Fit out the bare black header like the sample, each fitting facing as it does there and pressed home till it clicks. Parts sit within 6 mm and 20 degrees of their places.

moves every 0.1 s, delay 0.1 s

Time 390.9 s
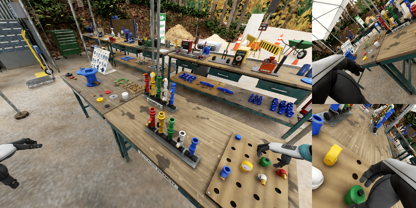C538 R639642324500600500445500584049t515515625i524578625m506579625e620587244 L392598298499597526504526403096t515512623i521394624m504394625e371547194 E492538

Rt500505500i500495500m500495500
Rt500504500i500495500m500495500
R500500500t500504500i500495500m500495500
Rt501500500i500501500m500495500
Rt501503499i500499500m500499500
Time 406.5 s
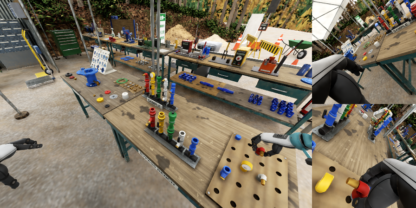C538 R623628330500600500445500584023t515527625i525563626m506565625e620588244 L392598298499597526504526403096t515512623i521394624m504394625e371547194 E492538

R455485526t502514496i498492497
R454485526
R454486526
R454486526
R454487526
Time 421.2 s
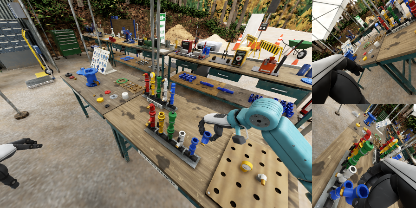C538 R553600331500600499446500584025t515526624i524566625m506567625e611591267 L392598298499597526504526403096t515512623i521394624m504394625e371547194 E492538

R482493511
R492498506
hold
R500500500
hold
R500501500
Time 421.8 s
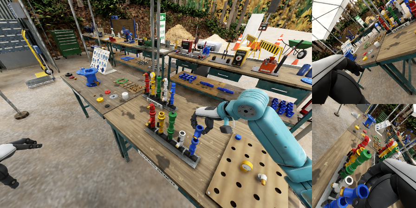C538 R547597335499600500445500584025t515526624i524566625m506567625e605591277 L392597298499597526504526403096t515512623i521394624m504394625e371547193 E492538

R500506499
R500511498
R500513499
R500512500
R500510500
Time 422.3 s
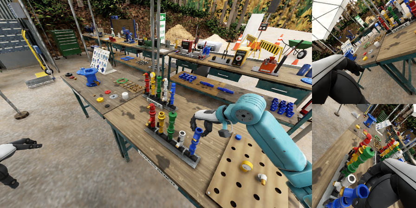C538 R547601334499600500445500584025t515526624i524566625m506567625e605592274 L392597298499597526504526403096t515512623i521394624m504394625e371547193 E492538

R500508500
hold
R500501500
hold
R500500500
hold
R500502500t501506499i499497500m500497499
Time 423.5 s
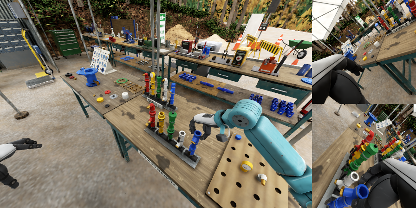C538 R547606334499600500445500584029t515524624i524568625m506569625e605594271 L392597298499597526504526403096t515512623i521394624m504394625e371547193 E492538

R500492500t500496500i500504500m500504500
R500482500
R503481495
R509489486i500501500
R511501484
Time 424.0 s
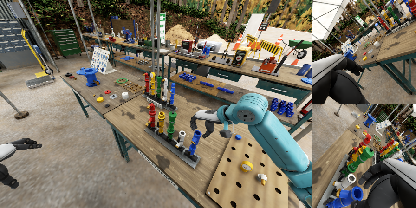C538 R548599333499600500445500584037t515521624i524572625m506573625e606592274 L392598298499597526504526403096t515512623i521394624m504394625e371547193 E492538

R507510490
R503513497
R502514499
R502516499i500502500
R503518498m500502501
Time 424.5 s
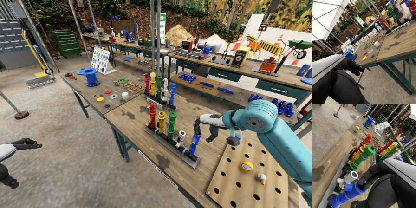C538 R550601330498600502445497584037t515520624i524572625m506572624e610592268 L392598298499597526504526403096t515512623i521394624m504394625e371547194 E492538

R503519498i499502501
Rm500502502
Ri499502502
hold
Ri499503502m500502502
R503517499
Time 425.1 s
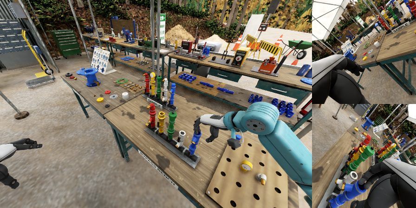C538 R550601330496600504445494584037t515520624i524572625m506573624e610593266 L392598298499597526504526403096t515512623i521394624m504394625e371547194 E492538

R501506500m501502503
R502495502m501502502
R512488507496501497500i500502501
R524485512498502498500i501499500
R537495516499504499500i501498499m500499499e510492493
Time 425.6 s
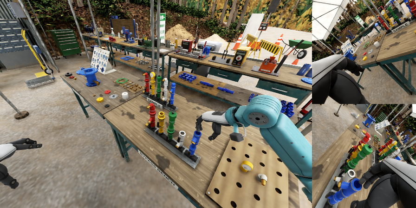C538 R554598331499600500446500584040t515520624i523575627m507575627e610590269 L392597298499597526504526403096t515512623i521394624m504394625e371547193 E492538

R545508519500506500500t500499500i500499499m500500499
R547517520500508500500
R546520520500509499500
R546522519500510499500
R545523519500511499500
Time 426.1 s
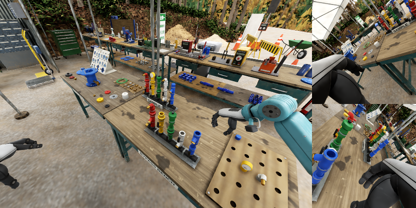C538 R576604341499600499457500590040t515520624i524574626m507575626e615588263 L392598298499597526504526403096t515512623i521394624m504394625e371547194 E492538

R545524519501511500500
R545524519501511500500
R544525519500511499500
R544525519500511499500
R543525519500510499500
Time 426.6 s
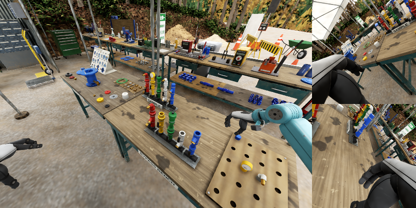C538 R600617351499600499476500597040t515520624i524574626m507575626e616588260 L392598298499597526504526403096t515512623i521394624m504394625e371547194 E492538

R543525519500510499500
R543526519501509500500
R542526518501508500500
R536522516500506499500
R528517513500504499500
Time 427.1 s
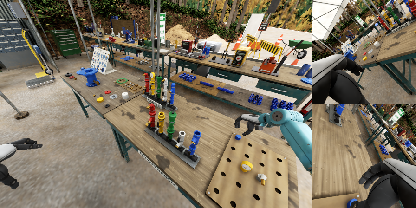C538 R623630361499600499492500600040t515520624i524574626m507575626e614588266 L392598298499597526504526403096t515512623i521394624m504394625e371547194 E492538

R515510508
R505503503
hold
hold
hold
R499516500
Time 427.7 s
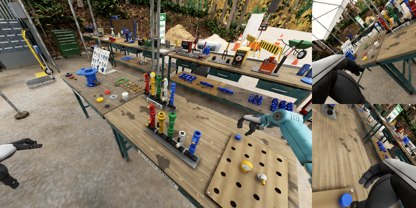C538 R629633363499600500494500600040t515520624i524574626m507575626e613586271 L392598298499597526504526403096t515512623i521394624m504394625e371547194 E492538

R499531500
R499535500
R500528500t500503500i500497500m500496500
R500521500t500505500i500494500m500494500
R500515500m500494500
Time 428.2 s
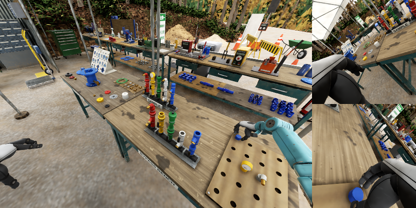C538 R629647363499600499494501600037t515521624i524573626m507573626e609589273 L392598298499597526504526403096t515512623i521394624m504394625e371547194 E492538

R500507500t500504500i500494500m500494500
Rt500504500i500494500m500494500
Rt500504500i500494500m500494500
Rt500499500i500496500m500499500
Rt500505499i500498499m499497498
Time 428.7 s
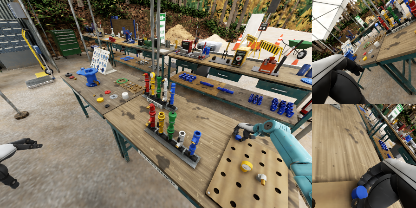C538 R629650364499600500494500600025t515525625i524565626m507565626e607590274 L392598298499597526504526403096t515512623i521394624m504394625e371547194 E492538

Rt501511497i499496498m499495497
Rt501513497i499496498
Rt500510498m500496499
hold
R499491500
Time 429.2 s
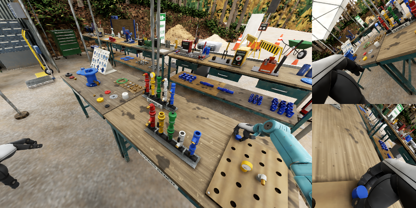C538 R629650363500600500494500600024t515526624i524564625m506565625e607590274 L392598298499597526504526403096t515512623i521394624m504394625e371547194 E492538

R498475500
R491462500
R478456500500499500500
R467456500500498500500
R460459499500497500500t501511498m500494498
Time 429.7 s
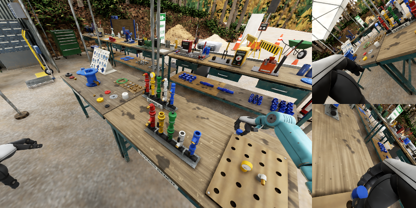C538 R622634363500600500493500600024t515526624i524564625m506565626e611589270 L392598298499597526504526403096t515512623i521394624m504394625e371547194 E492538

R456462499500496501500t501512497i499495499e499502501
R454464500500496501500t501513497i499494499
R454466500500496501500
R453467500500495500500m500493497
R452468499500495500500
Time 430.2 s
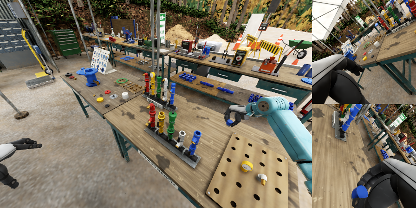C538 R599614363500600500487500599023t515526624i523564626m506565626e611588271 L392597298499597526504526403096t515512623i521394624m504394625e371547193 E492538

R452468499500496501500
R451469500500496501500
R451469500499496501500
R453471500499497500500
R456474500500497500500
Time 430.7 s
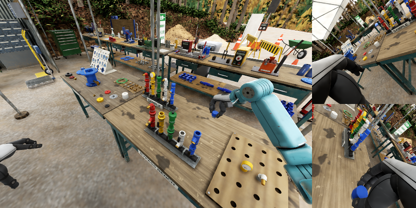C538 R573597363500600500479500598023t515526624i523564626m507565625e605587281 L392597298499597526504526403096t515512623i521394624m504394625e371547193 E492538

R467481499
R484491499
R497498500
hold
hold
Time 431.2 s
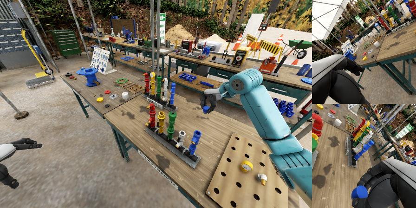C538 R562591362500600500477500597023t515526624i523564626m507565625e599585289 L392597298499597526504526403096t515512623i521394624m504394625e371547193 E492538

R500500500 B500501499
B498508495
B494521488
B489535479
B486546473
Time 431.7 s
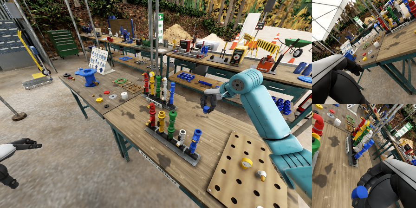C538 R562591362499600500477500597023t515526624i523564626m507565625e599585290 L392597298498597525504525403096t515512623i521394624m504394625e372547193 E492538

B485553469
B484554468
B485550469
B488543474
B491532481
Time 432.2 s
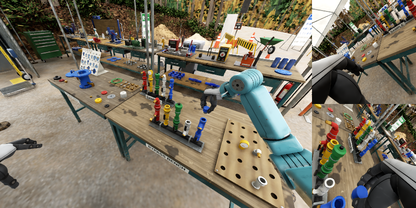C538 R563591362500600500477500597023t515526624i523564626m507565625e601585291 L392597298499597526504526403096t515512623i521394624m504394625e374547194 E492538

B495518489
hold
hold
Rt502513497i499494498m500494498
hold
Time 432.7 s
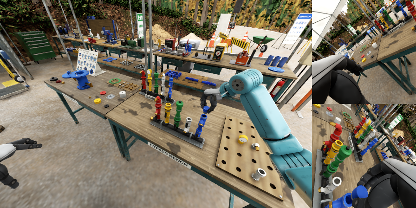C538 R562591362500600500477500597023t515526624i523564626m507565625e598585289 L392597298499597526504526403096t515512623i521394624m504394625e370547193 E492538

hold
Rt501511497i499495498m499495498
Rt500509498i500496499m499496499
hold
Rm500496499
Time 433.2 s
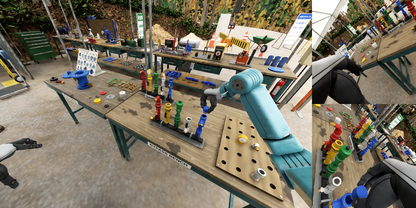C538 R562591362500600500477500597023t516526624i524564625m506565626e599585289 L392597298499597526504526403096t515512623i521394624m504394625e371547193 E492538

hold
hold
R501500500
R503500499
hold
hold
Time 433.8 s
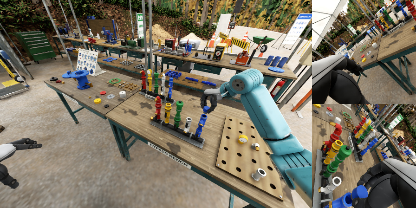C538 R563591362500600500477500597023t515526624i524564625m506565626e599585289 L392597298499597526504526403096t515512623i521394624m504394625e371547193 E492538

hold
R499505499504501499500
R498510498507500498500
R498512498505500498500
R499511499
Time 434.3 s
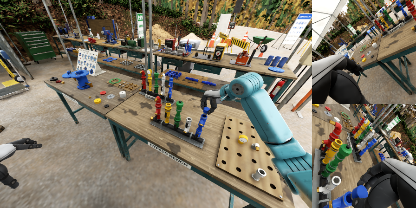C538 R563593362501600505478495597023t515526624i524564625m506565626e600587286 L392597298499597526504526403096t515512623i521394624m504394625e371547193 E492538

R499510500
R500509500
R500505500
hold
hold
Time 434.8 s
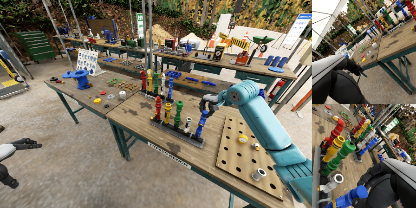C538 R563598362502600506478494597023t515526624i524564625m506565626e600589283 L392597298499597526504526403096t515512623i521394624m504394625e371547193 E492538

R500503500t501507499i499496499m500497499
R500506500t500502500i500499500m500499500
R500505500t500499500i500501500m500501500
Rt500499500i500502500
R500499500t500498500i500502500m500502500
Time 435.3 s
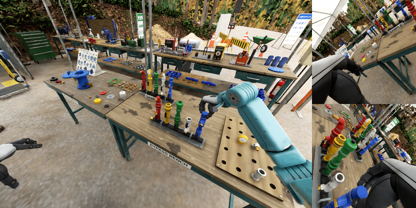C538 R563599362502600506478494597026t515525625i524565626m506566626e600590283 L392597298499597526504526403096t515512623i521394624m504394625e371547193 E492538

R500496500t500498500i500503500m500502500
R500488500t500495500i500506500m500507500
R501483498t500496500i500506500m500506499
R504487490497500501500
R506496482493500502500
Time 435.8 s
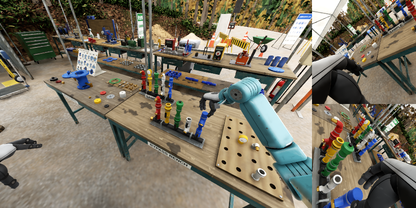C538 R563595361502600506478494597037t515521625i524572626m506573626e601588284 L392597298499597526504526403096t515512623i521394624m504394625e371547193 E492538

R505506485
R503512494498500501500
R501513498
R501515498
R502518498i499501500m500500501
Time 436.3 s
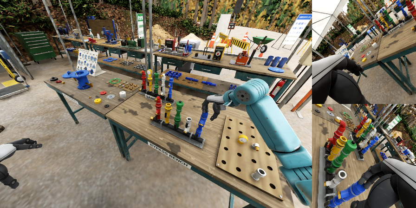C538 R565596357499600503478497597038t515520625i524573625m506574625e603589282 L392598298499597526504526403096t515512623i521394624m504394625e371547194 E492538

R502520498
R501520497
hold
R501519498
Ri499500501
Rm501500502
R501512499
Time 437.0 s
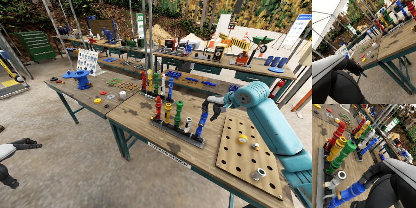C538 R565596357498600505478495597039t515520625i524573625m506574624e604590280 L392598298499597526504526403096t515512623i521394624m504394625e371547194 E492538

R500500501
R498494508i499500501m501499502
R495494518
R494499518i501500500m500499499
R497510510
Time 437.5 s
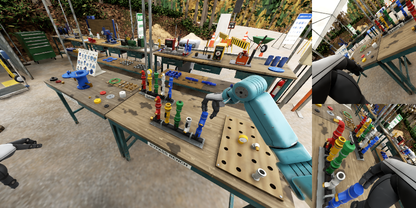C538 R564594359499600500478499597039t515520625i523574626m507573627e601587285 L392597298499597526504526403096t515512623i521394624m504394625e371547193 E492538

R500515503t500506500i501493500m499492499
R501514500i500493500m500494500
R500508500i500493500m500494500
Rt500505500i500493500m500494500
Rt500505500i500495500m500499500
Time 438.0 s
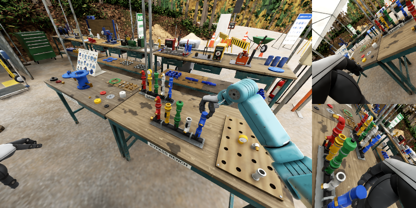C538 R563600362500600500478500597027t515525625i524567626m507567626e600588285 L392597298499597526504526403096t515512623i521394624m504394625e371547193 E492538

Rt500504499i499497499m500498499
Rt501509498i499495498m500496498
Rt501513496i499493497m499493497
hold
Rt501514497i499491498m500492498
R500499500
R500497500
R500497500
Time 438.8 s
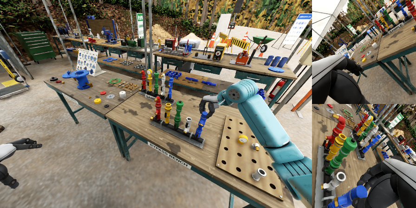C538 R563600362500600500478500597023t515527625i525565626m507564626e600588285 L392597298499597526504526403096t515512623i521394624m504394625e371547193 E492538

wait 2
R500499500t500507499i499496499m500496499
R500500500t500500499i500499500m500499500
Rt500499500i500501500m500501500
Rt500499500i500502500m500502500
R500499499t500499500i500502500m500503500
R501495498t500498500i500503500m500503500
R506483495t500494499i500508499m500508499
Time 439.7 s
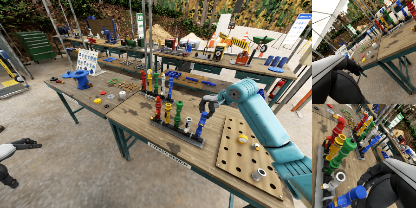C538 R563599362500600500478500597028t515524625i525567626m507567626e600588285 L392597298499597526504526403096t515512623i521394624m504394625e371547193 E492538

R514474490t500496500i499506499m500506499
R529482484
R541497478
R547510476t500498500i500502500m500502500
R547517477e524504460
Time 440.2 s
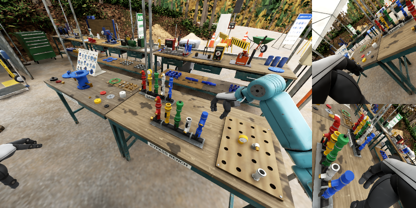C538 R577593354500600501478499597039t515520625i524574625m507574625e608585280 L392597298499597526504526403096t515512623i521394624m504394625e371547193 E492538

R544522476e518507458
R542525475e513508457
R540527473e508509457
R537529471e502512458
R533531468
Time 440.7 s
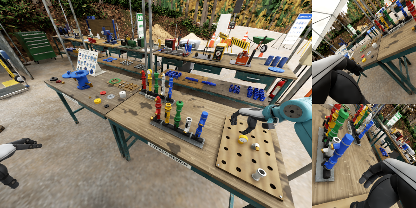C538 R599605341499600501478499597042t515518625i524575625m507576626e617589257 L392597298499597526504526403096t515512623i521394624m504394625e371547193 E492538

R530532466
R527532464
R523533462
R520533461
R518532461
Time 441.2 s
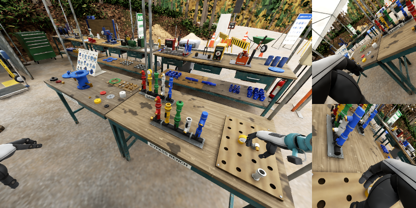C538 R613622322499600501478499597042t515518625i524575625m507576626e613596234 L392597298499597526504526403096t515512623i521394624m504394625e371547193 E492538

R514528465
R510522472
R505513484
R501505494
hold
